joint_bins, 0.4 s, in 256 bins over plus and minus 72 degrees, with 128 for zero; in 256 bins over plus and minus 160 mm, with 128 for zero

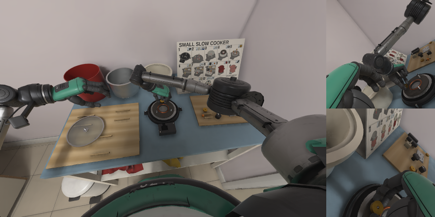R joints 72 9 -83 69 45 -115 138, 520 -76 52, 0 0 -100, 11 -99 0, 20, tips 16 30 124, 25 64 126, 5 64 125, -10 43 56, -22 42 51. L joints 8 42 5 115 105 -70 -54, 426 175 197, 20 -55 -81, -27 77 -58, 46, tips 15 -16 125, 24 -77 125, 6 -77 125, -10 -40 66, -21 -39 60. Torso joints 313. Base. Head -9 48. Camera 102 -12 512, 61 -10 -79, -16 -99 1

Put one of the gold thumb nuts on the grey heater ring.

139 150 107 165 125 157 95 74 128 125 128 128 132 128 128 132 128 128 128 128 128 128 128 128 128 128 128 128 128 128 122 128 128 128 128 128 128 128 128 128 128 128 128 128 128 128 129 128 128 128 128 128
